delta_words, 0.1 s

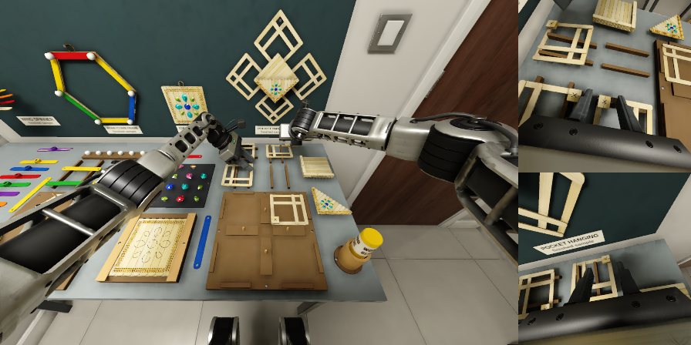R 124 389 564, 0 72 70, 100 1 -1, 41. L -33 439 474, 65 76 -2, -4 0 -100, 43. Base. Head 0 46. Camera 471, 0 72 70, 100 0 0

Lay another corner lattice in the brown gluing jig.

R down 1 near 1 tipaway 0 L right 0 tipaway 0 B500500500 E500499
